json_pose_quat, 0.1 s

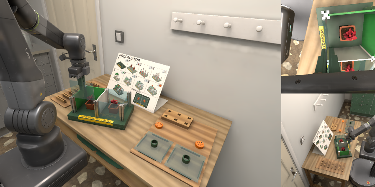R 332 93 206, 0 0 -100, 92 40 0, 3. Base. Camera -89 -568 600, 71 50 -50, 60 -80 4
{"arm": {"position": [0.332, 0.093, 0.206], "rotation": [0.000, -0.547, -0.837, -0.001], "gripper": 0.003}, "base": [0.000, 0.000, 0.000]}

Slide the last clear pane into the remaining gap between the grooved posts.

{"arm": {"position": [0.332, 0.093, 0.201], "gripper": 0.000}}
